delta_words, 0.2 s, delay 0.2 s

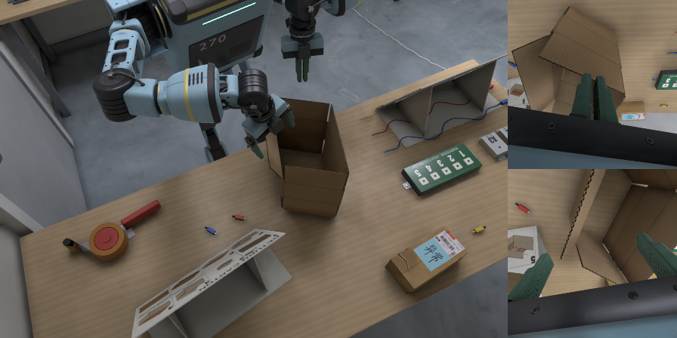R 12 878 627, 24 97 6, 71 -21 67, 110. L 96 874 839, 3 95 -30, 100 -1 9, 5. Base. Camera 1958, -4 85 52, 100 5 0

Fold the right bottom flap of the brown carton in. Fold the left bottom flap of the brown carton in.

R right 37 up 3 near 24 tipnear 7 ccw 33 tipleft 7 L right 1 away 1 tipaway 0 open 2 B500500500
